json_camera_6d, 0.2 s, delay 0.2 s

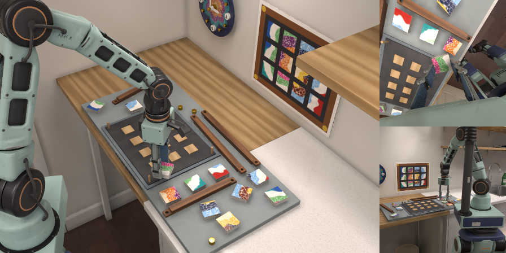R -82 110 1252, 0 76 65, -28 62 -73, 47. Base. Camera 1000, 0 -76 -65
{"arm": {"position": [-0.082, 0.110, 1.252], "rotation": [0.959, 0.182, -0.217, -0.283, 0.624, -0.728], "gripper": 0.047}, "base": [0.000, 0.000, 0.000]}

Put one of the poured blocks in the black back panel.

{"arm": {"position": [-0.135, 0.045, 1.327], "rotation": [0.773, 0.414, -0.481, -0.635, 0.511, -0.580], "gripper": 0.041}, "base": [0.000, 0.000, 0.000]}
